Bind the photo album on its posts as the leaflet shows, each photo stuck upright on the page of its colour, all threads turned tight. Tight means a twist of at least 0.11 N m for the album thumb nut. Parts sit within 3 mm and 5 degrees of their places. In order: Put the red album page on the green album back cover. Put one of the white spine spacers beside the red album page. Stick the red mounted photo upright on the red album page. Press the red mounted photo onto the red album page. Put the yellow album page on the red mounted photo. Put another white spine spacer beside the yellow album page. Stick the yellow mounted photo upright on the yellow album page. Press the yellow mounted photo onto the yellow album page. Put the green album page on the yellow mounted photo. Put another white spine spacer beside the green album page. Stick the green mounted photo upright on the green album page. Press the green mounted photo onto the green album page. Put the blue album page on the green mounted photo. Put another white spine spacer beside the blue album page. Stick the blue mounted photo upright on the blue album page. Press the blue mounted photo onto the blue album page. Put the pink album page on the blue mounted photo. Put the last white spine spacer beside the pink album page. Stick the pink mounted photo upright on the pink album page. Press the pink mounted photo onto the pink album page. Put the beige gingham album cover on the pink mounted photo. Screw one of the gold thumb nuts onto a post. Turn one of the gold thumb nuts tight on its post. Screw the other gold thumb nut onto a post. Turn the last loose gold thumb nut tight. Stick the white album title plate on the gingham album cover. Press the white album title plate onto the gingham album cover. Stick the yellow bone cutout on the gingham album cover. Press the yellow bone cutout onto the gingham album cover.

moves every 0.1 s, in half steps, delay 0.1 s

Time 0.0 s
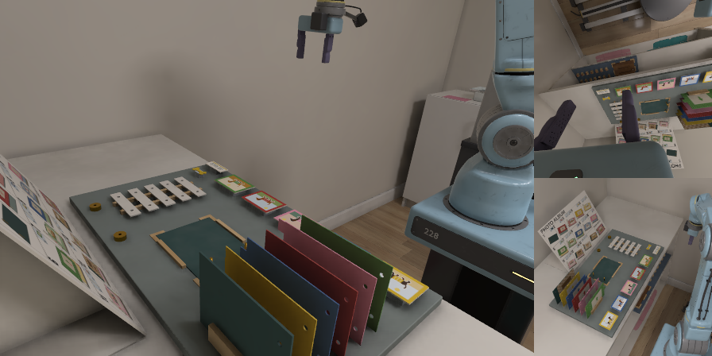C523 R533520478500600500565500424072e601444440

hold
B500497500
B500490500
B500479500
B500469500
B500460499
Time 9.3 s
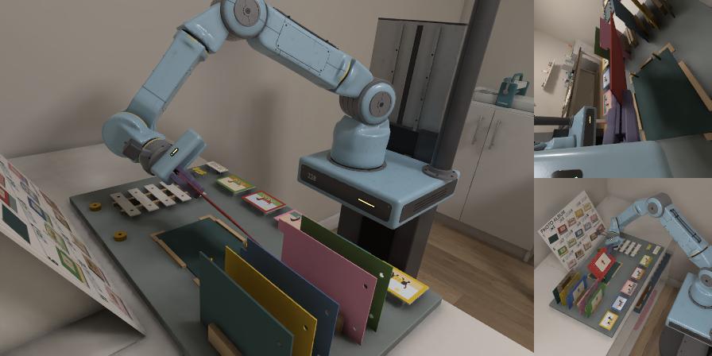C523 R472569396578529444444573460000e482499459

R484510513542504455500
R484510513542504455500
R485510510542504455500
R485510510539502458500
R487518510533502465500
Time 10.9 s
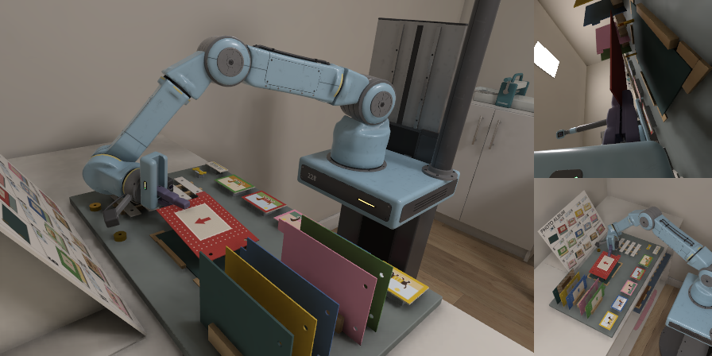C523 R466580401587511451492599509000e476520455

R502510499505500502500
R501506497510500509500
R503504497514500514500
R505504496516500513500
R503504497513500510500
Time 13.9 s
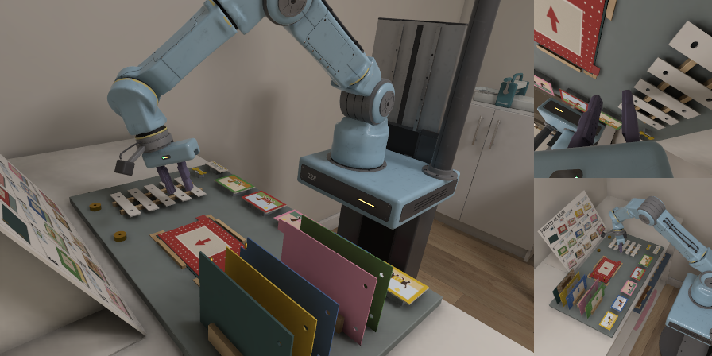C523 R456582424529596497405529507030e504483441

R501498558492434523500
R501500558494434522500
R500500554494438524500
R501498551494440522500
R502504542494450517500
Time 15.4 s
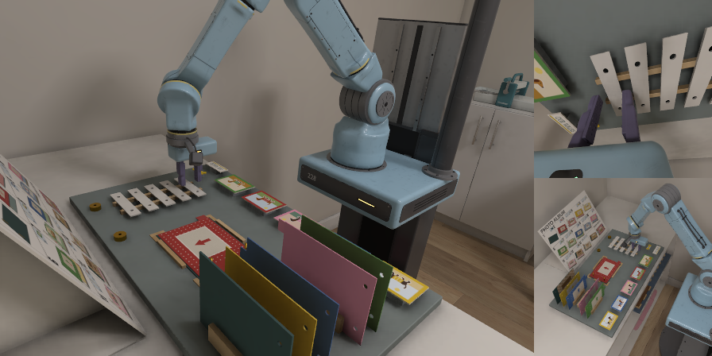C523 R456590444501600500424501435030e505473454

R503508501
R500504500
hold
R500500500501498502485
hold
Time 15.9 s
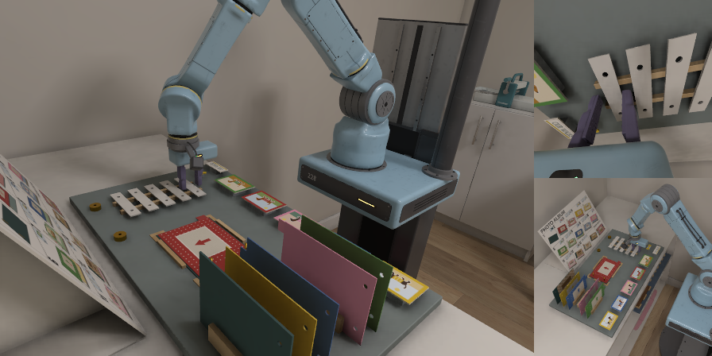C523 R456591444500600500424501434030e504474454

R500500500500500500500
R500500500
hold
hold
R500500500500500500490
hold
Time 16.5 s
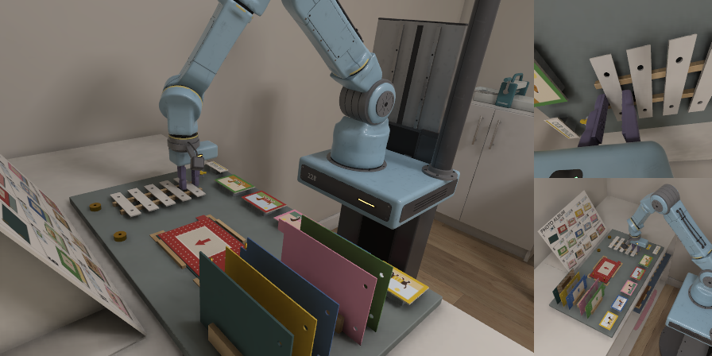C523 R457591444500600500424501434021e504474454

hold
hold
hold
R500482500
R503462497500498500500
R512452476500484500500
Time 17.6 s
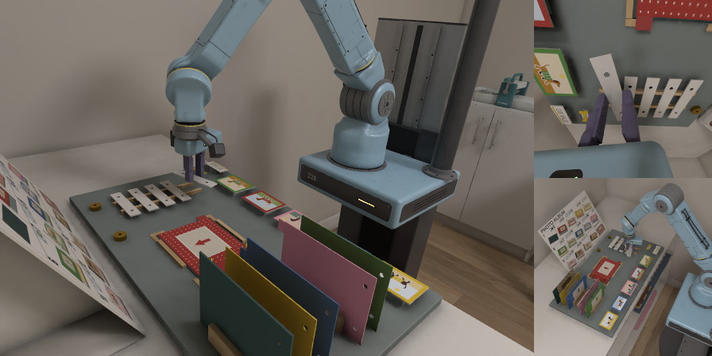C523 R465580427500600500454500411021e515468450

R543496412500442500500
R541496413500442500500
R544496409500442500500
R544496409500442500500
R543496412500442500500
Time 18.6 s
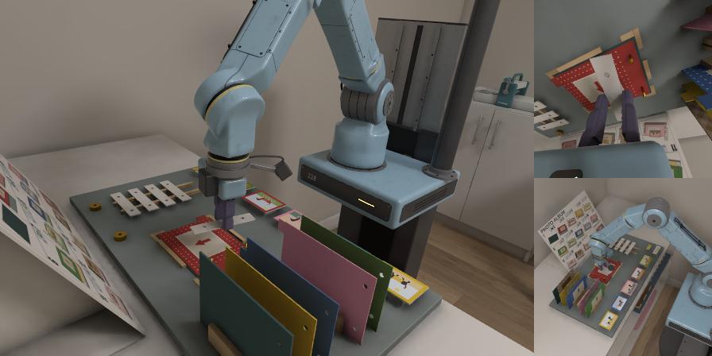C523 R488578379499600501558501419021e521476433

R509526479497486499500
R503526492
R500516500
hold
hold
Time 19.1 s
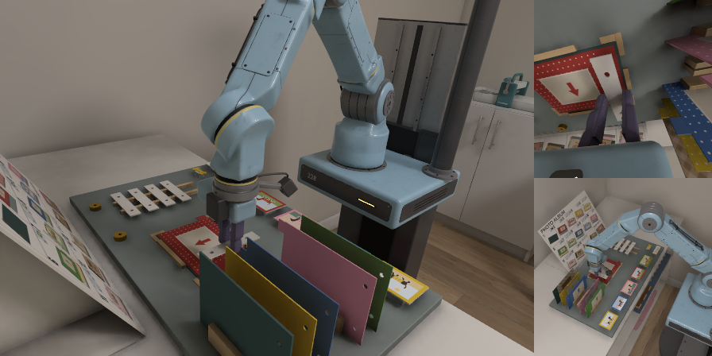C523 R490583375500600500565500424021e520479431

hold
R500502500
R498508501
R498510501
R498510501
R500510500
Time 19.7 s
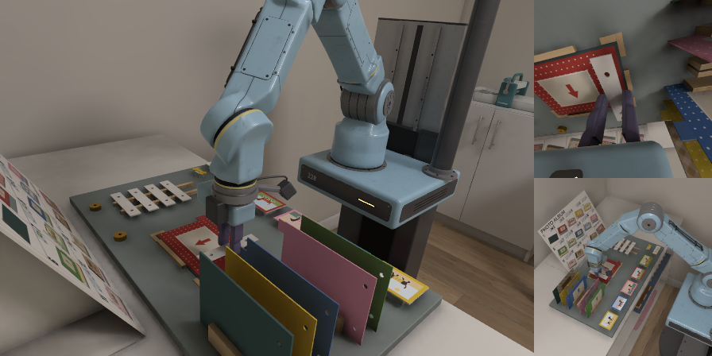C523 R490585375500600500565500424021e519480430

R500512500
R500510500
R500510500
R500510500
R500512500
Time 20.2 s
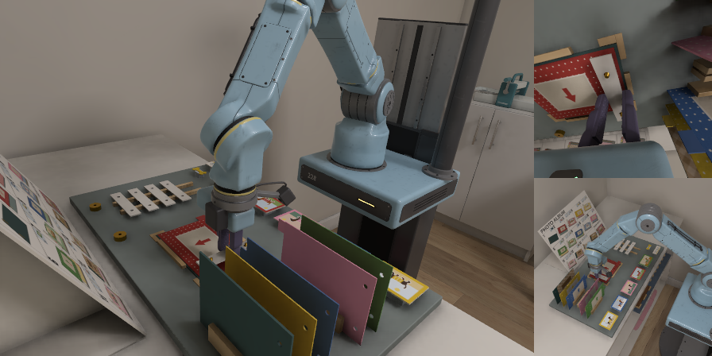C523 R489587375500600500565500424021e518482429

R500512500
R502514499
R500500500500500500500
hold
R500494500
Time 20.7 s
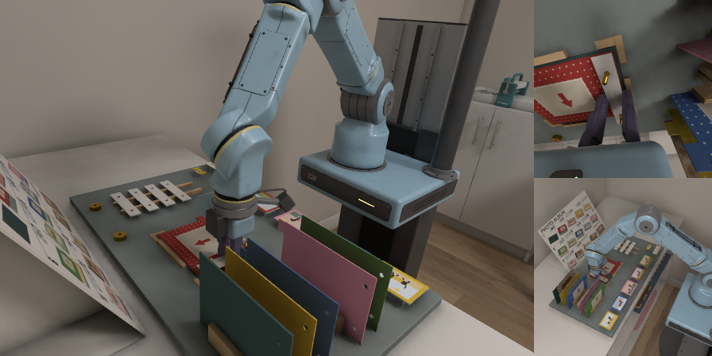C523 R489589375500600499565500424021e518482429

hold
hold
hold
hold
R502504499502498499500
R502508499
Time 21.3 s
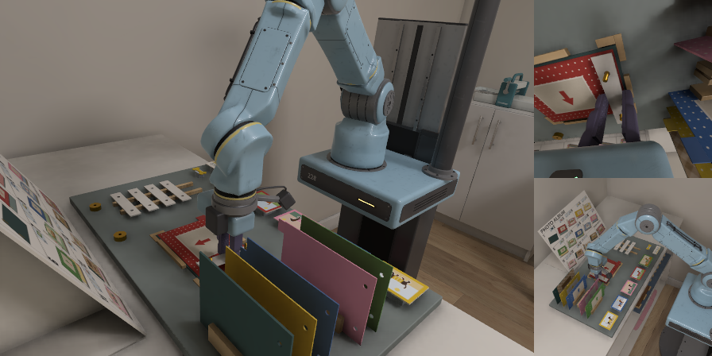C523 R490589375500600500566500424021e518482429

R500512500502496499500
R498510501501496497500
R500508500501498497500
R500504500502500499500
hold
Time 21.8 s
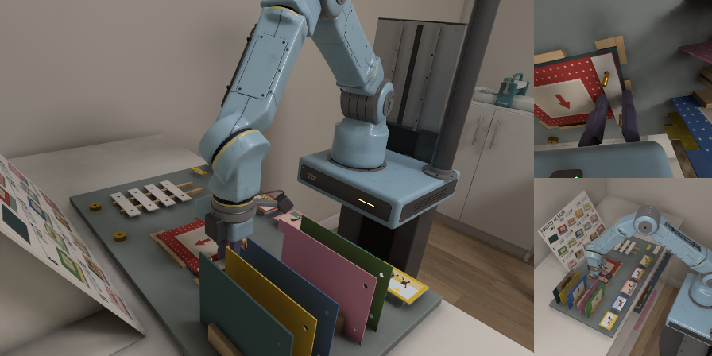C523 R490591375501600501567500426021e517484428

hold
R500500500500500500510
R500500500500500500507
hold
hold
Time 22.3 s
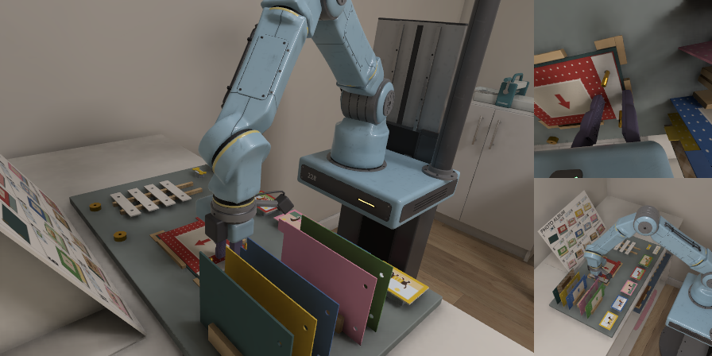C523 R490591375501600501567500426028e517484428

hold
R502494499
R503484497
R502462499500502500500
R500440504500504500540
R500442528500522500540
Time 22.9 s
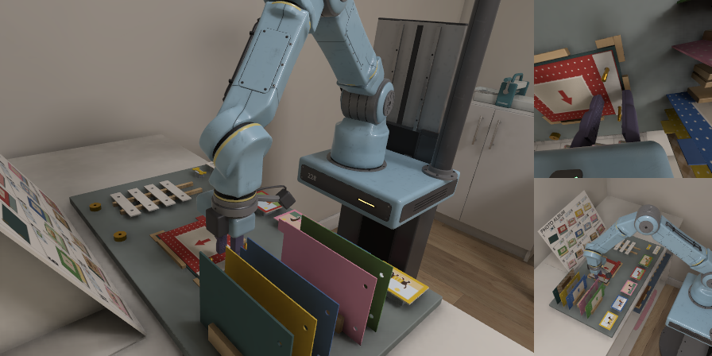C523 R490585375501600501566500425028e520480430

R504458552500546500540
R507480566500560500531
R508496570500566500500
R509504572500568500500
R509504572501568502500
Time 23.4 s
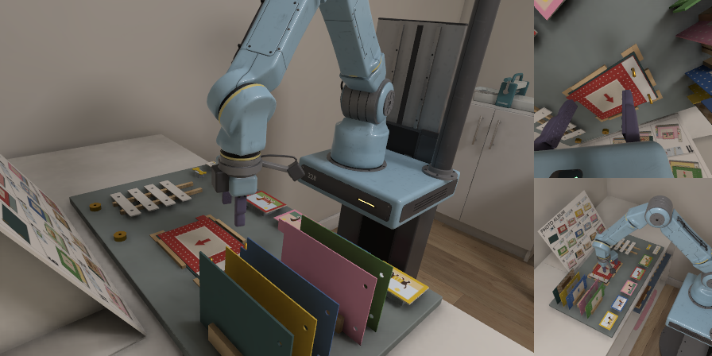C523 R491578391501600501523500403070e526468438

R509504572501566502500
R510506569500566500500
R509506572500566500500
R509504572500564500500
R508504570500566500500
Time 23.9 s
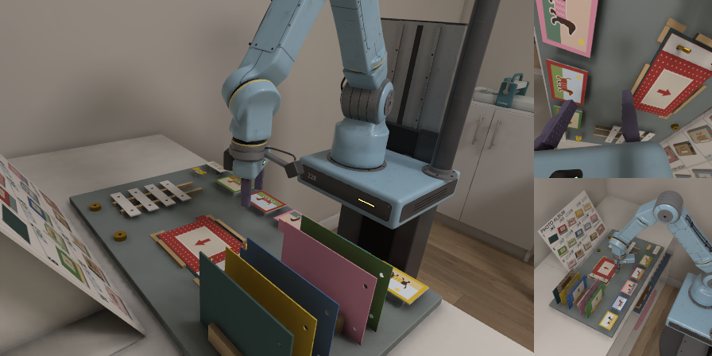C523 R494579410500600500460500408070e531462444

R507506566500562500500
R505512552502548499500
R504520533502530499500
R503518514500514500500
R500508506
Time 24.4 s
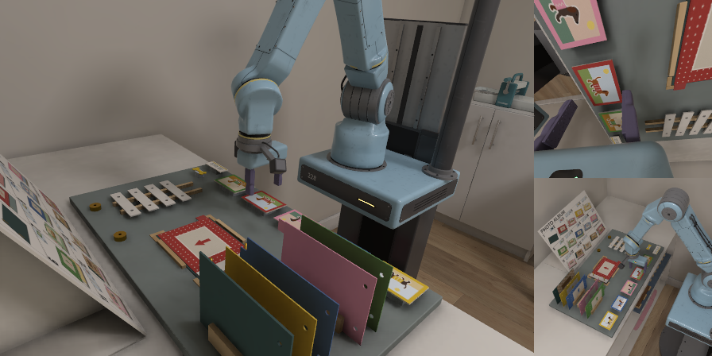C523 R496583424501600500425500434070e531461445

hold
hold
R501518497
R502534499
R503532503
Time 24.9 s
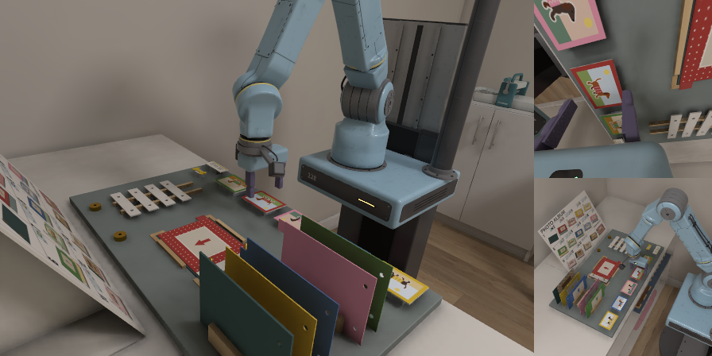C523 R496586424501600500424500435070e529463444

R504518505
R503508501
R502504499
hold
R500500500500500500487
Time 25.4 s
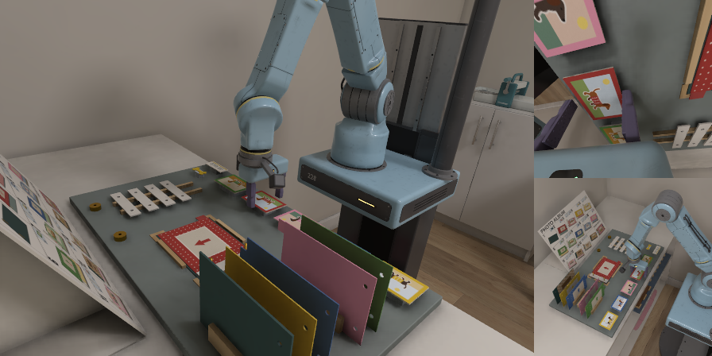C523 R497590425500600500424500435070e527465443

hold
hold
hold
R500500500501500502495
hold
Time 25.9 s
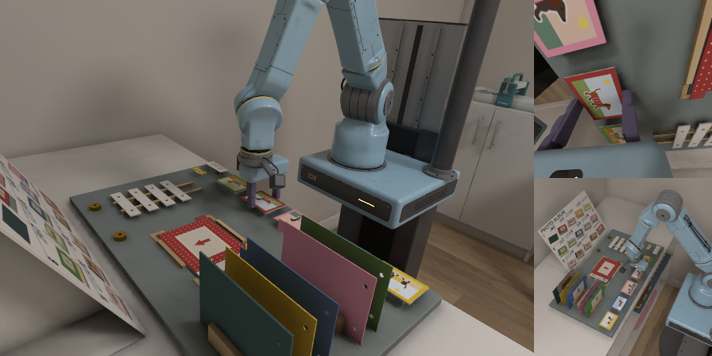C523 R496590425500600500424500435059e527465442

R500500500
hold
hold
R500478500
R496458495
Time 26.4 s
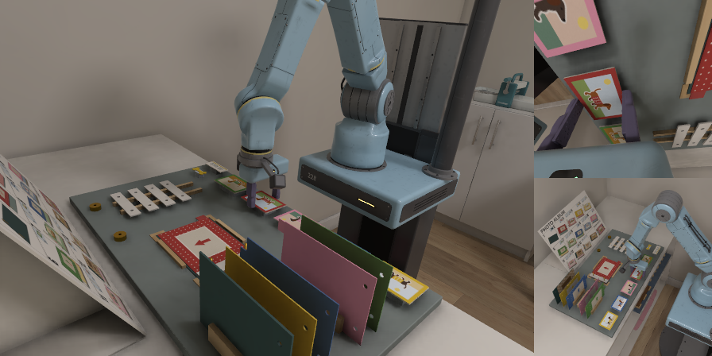C523 R496588425500600500424500435059e529464443

R479456470
R457468440
R439488417
R430504405
R425512398
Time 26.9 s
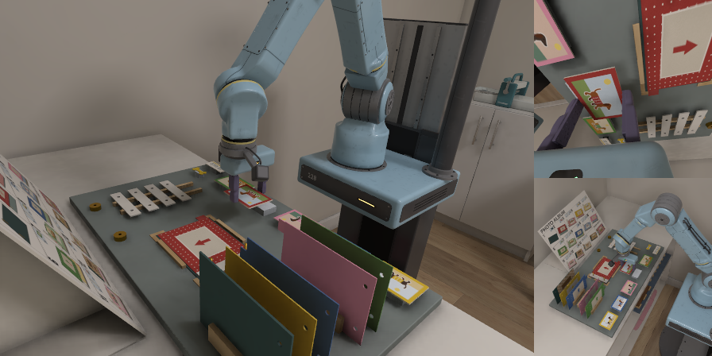C523 R484581407500600501424500435059e529468436

R427512402e458564454
R436516416e460562460
R451524436
R474530463
R490534487
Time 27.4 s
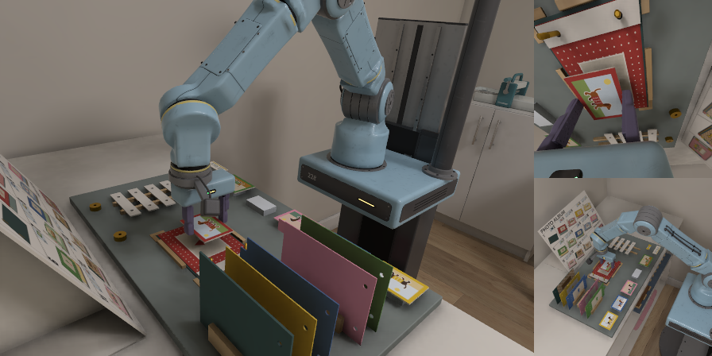C523 R470587388500600501424500435059e520484426

R497522499
hold
hold
hold
R500508500
R499512498
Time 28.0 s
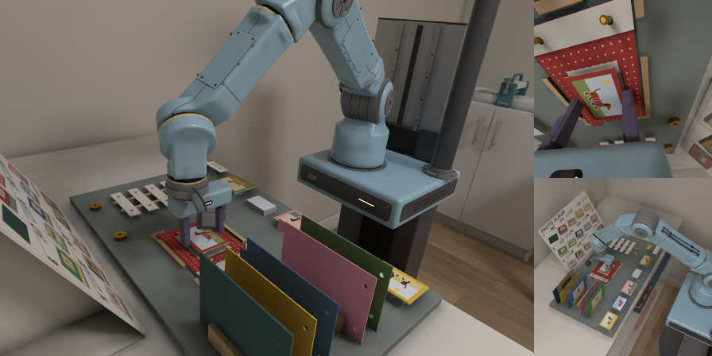C523 R469590388500600500424500435059e519486425

R499512498
R500508500499500498510
R500504500499500498509
R500502500500500500500
hold
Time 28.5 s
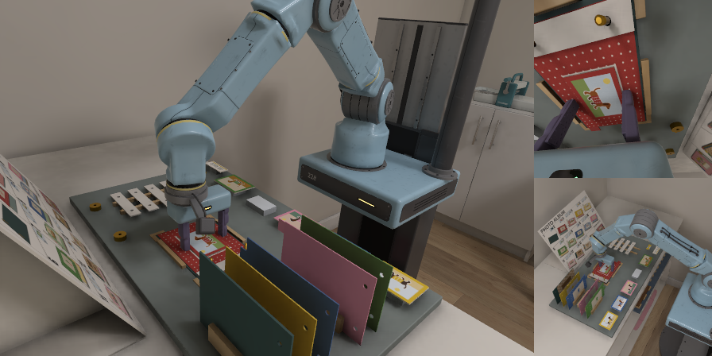C523 R469592387501600500424500435068e518487424

hold
R499494498
R500488500
R510490509
R521496520
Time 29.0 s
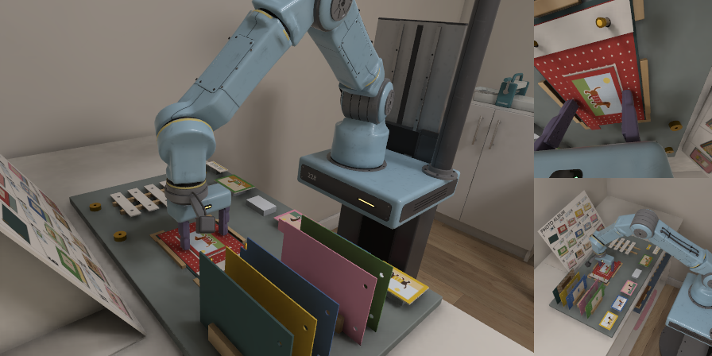C523 R469591387500600500424500435068e519485425

R529496525
R529496525
R520502518
R509508507
R503512501
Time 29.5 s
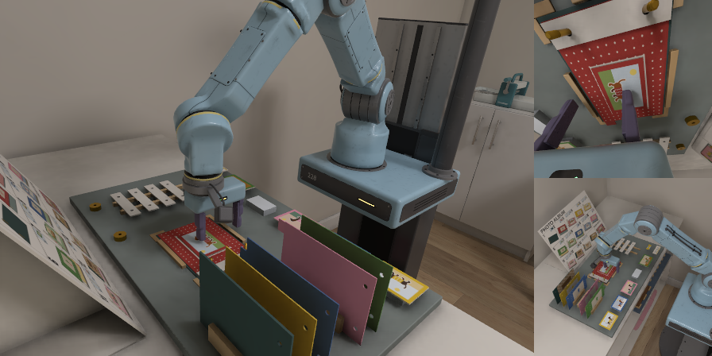C523 R476590393500600500424500435068e522481427

R500512500
hold
R500506500
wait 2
R500496500
R500486500
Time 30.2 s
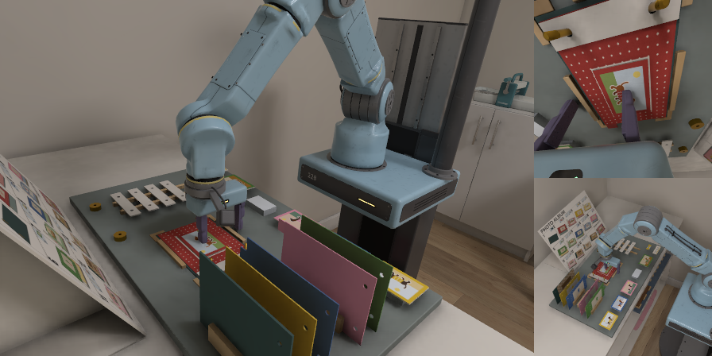C523 R476591393500600500424500435068e522481427

R500466496497500497500
R503452486490500491460
R506458467477500479460
R510474449464500469460
R511482440457500463460
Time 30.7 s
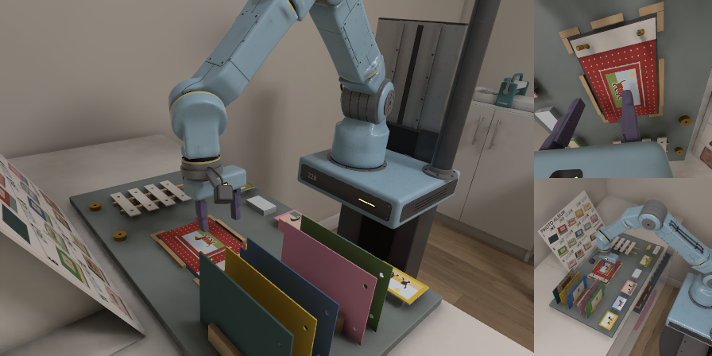C523 R477582386514598484424500435044e516478435

R512486437455500462472
R510486438455500462500
R510486438455500462500
R511486440454500460500
R511484440454500460500
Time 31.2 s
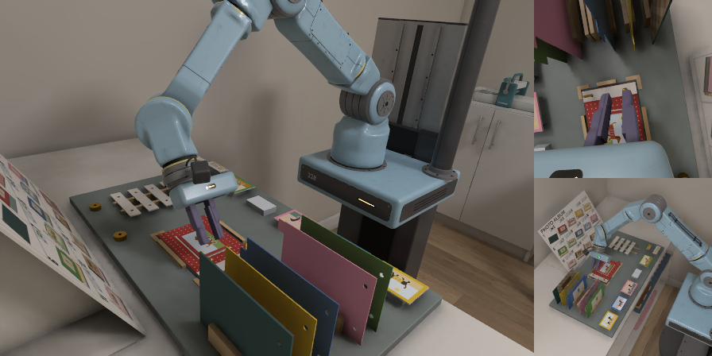C523 R481578369546572448424501435016e497488445

R509484442455500462500
R509484447458500465500
R505488459467500472500
R502490473477500481500
R501494487487500490500
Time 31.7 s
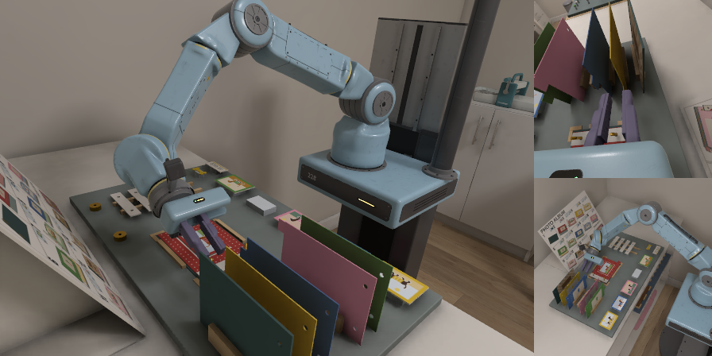C523 R482573357561536430424500434016e485504448

R500500496
hold
hold
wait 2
R512508487
R526516473
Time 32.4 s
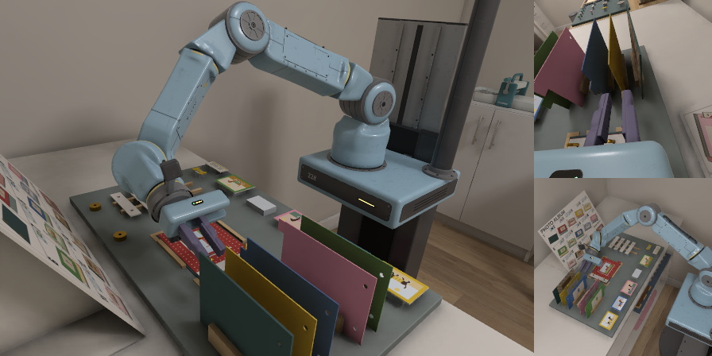C523 R483574356562534429424500435016e485506447

R533518465
R531516470
R528514478
R522510485
R510504494
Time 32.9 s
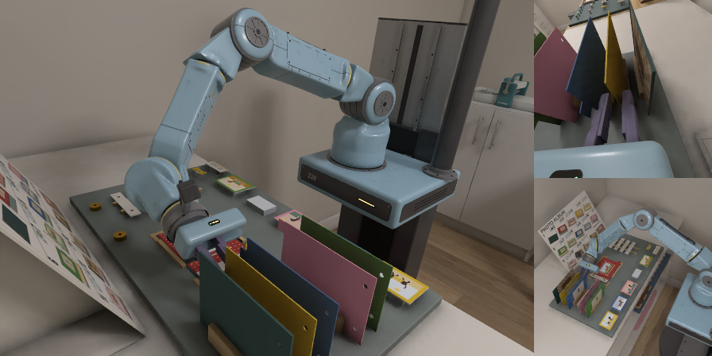C523 R491578349562534429425500434016e487509442

hold
hold
R501500502500500500484
hold
R500500500
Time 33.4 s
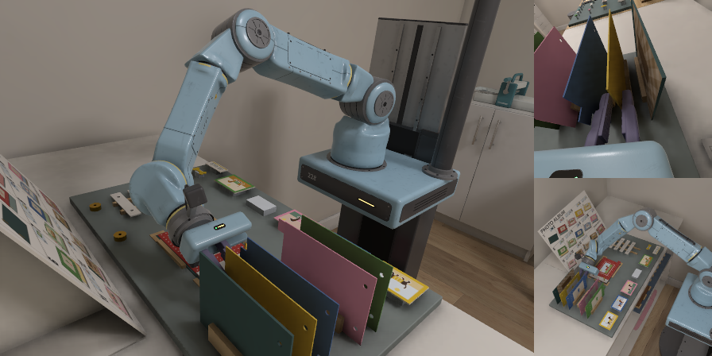C523 R492578348562534429424500434006e487509442

hold
hold
hold
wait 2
R495480504
R488460513
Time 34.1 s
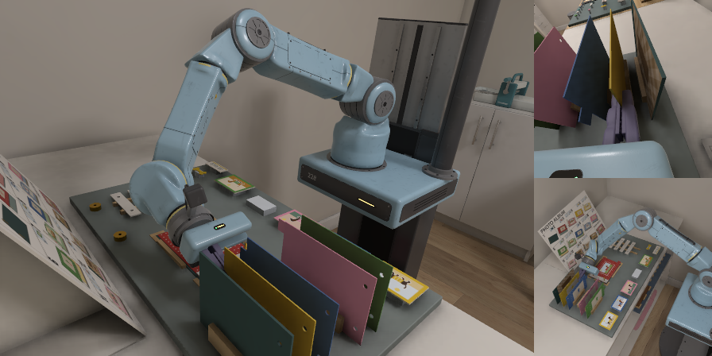C523 R491577349562534429424500435000e487507442

R474450532
R457452549
R439466569e480478558
R426482585
R422492591501500497500
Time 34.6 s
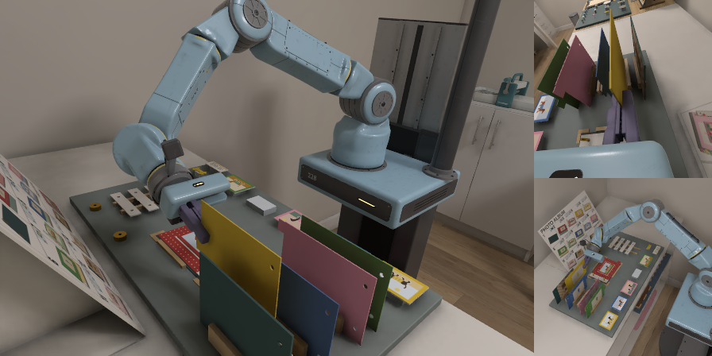C523 R478567364561534429424500435000e484500455

R429494591508500493500
R446500580522502478500
R466506565533502465500
R488512546541502456500
R498512533544504454500
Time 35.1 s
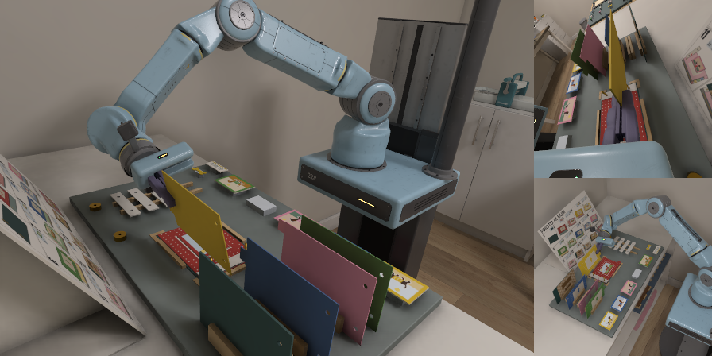C523 R465567384569534436427533440000e480502462

R502512527542504455500
R503512529542504455500
R503512529544504454500
R504508526542504455500
R504510526542504455500
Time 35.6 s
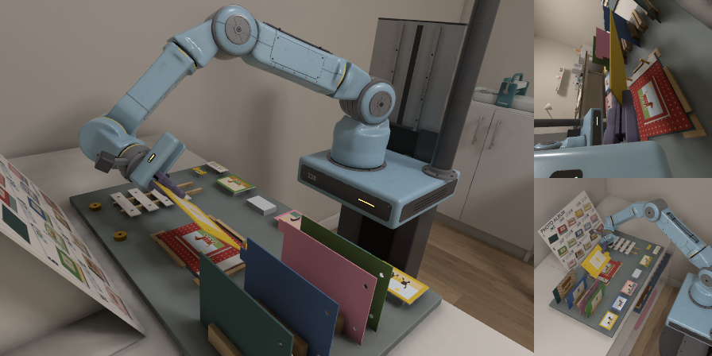C523 R466570392580527446450580467000e479508459

R503510529542502455500
R502510527542502455500
R502512527541504458500
R503518523533504465500
R500524515523502476500
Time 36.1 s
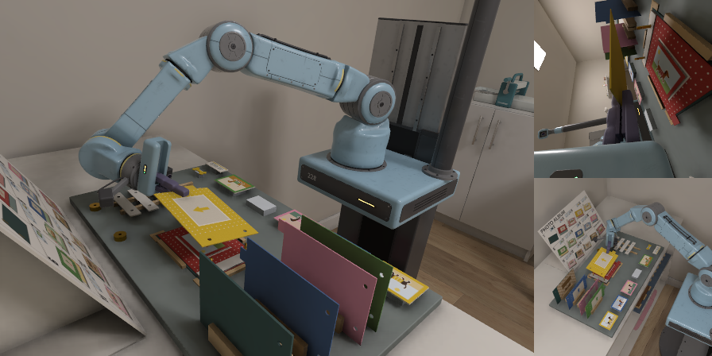C523 R467573400586513451487599504000e476515458

R499532509512500487500
R501532502
R500520500
R500506500
hold
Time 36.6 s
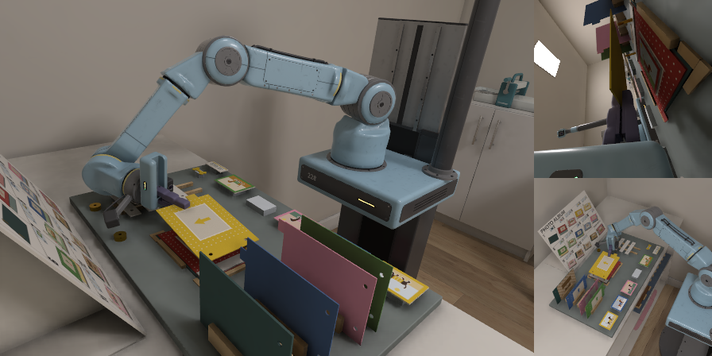C523 R466579401587511452493599509000e475520457

hold
hold
R503504501
R503506501
R501508502
R500510500501500502500
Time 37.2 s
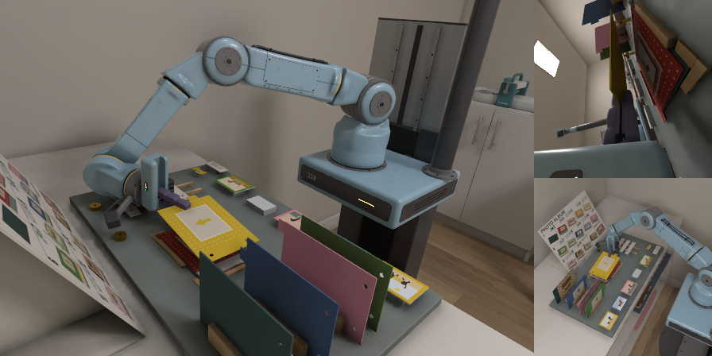C523 R467580401587511452492599509000e475521457

R502508499507500506500
R503504497513500510500
R503502497513500512500
R503504497513500510500
R501502497507500506500
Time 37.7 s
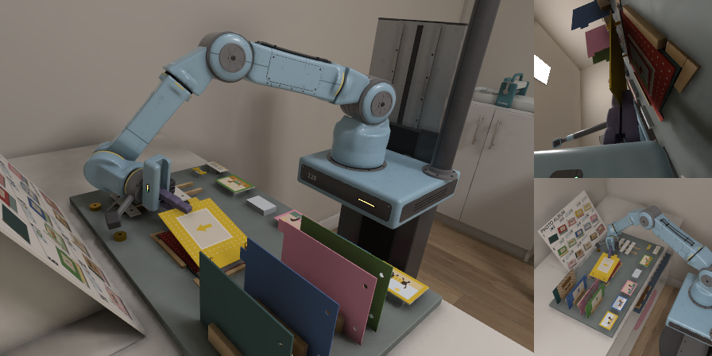C523 R467582400586522453484597518000e478516454

hold
hold
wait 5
R500500500500500500524
hold
hold
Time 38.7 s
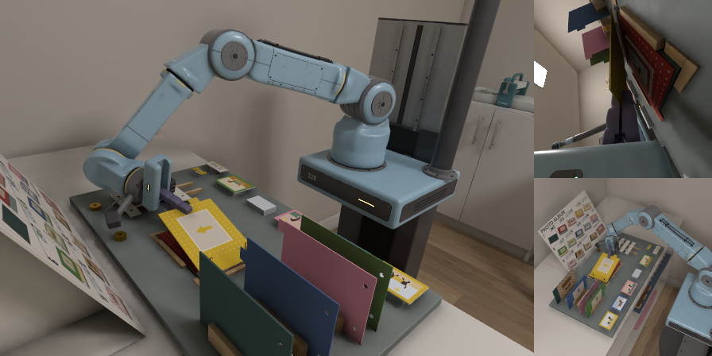C523 R467582400585524454484597519012e478516453

hold
hold
hold
R500502500501500502500
R497508503506500510500
R493514505512498519500
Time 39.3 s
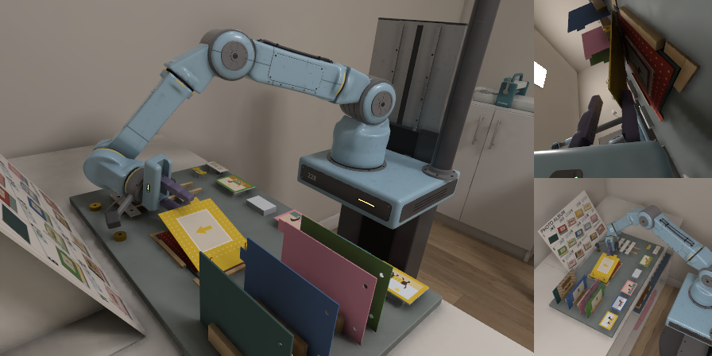C523 R467583400585525454482596520030e479515453

R492518507515496526500
R490520508519496531500
R488522509520498535500
R487522510520498535500
R483516517520496533500
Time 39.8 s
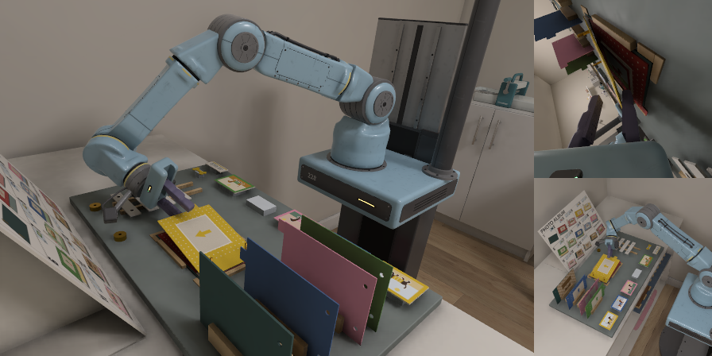C523 R465588402575554462456583534030e485507445

R479506523517496532500
R478498526518496534500
R477490529520496535500
R478472530519490538500
R477456535519482542500
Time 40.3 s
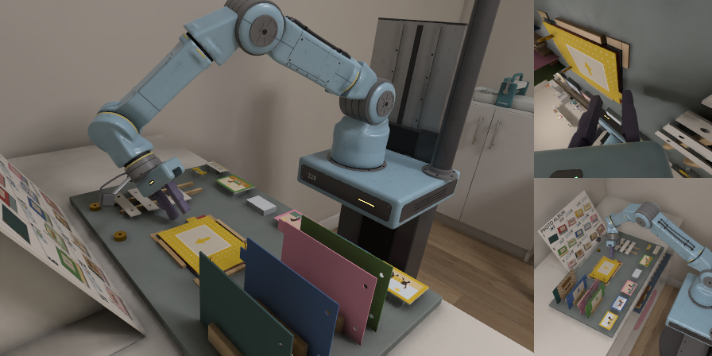C523 R459588409554581477432558544030e495496440

R481464540509468539500
R485484543501452530500
R485496545497442525500
R489498543494440524500
R489500543494440522500
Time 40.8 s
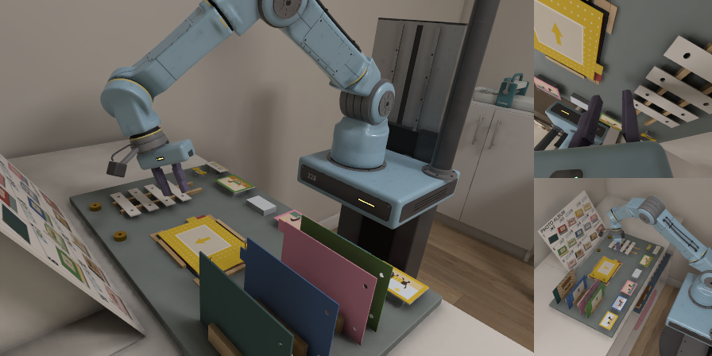C523 R454582420530595496406531511030e502484442

R489500543496442521500
R488500541496442521500
R488498541494442522500
R488498539494444522500
R491500536495448519500
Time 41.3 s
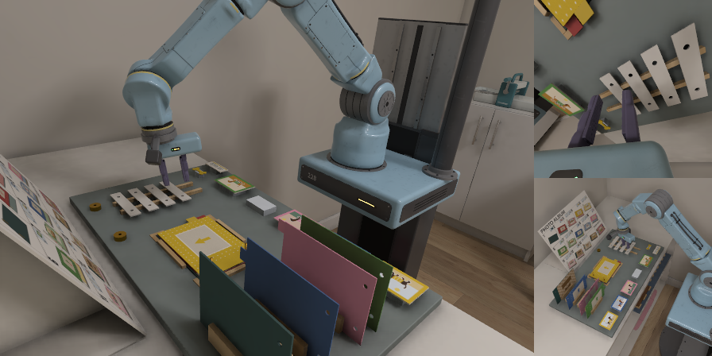C523 R451582432510599501411510456030e505476450

R493510524497462514500
R495518515499476509500
R499516507
R499506503500498500500
R500500500
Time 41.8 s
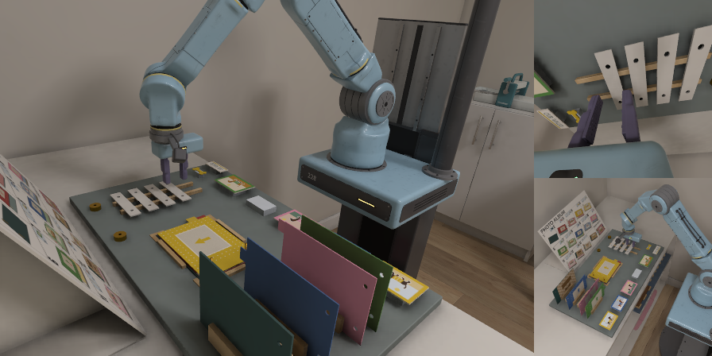C523 R449585437500600501424501435030e504475453

hold
R500502500
R500516500
R500530500
R501530502
R503522503
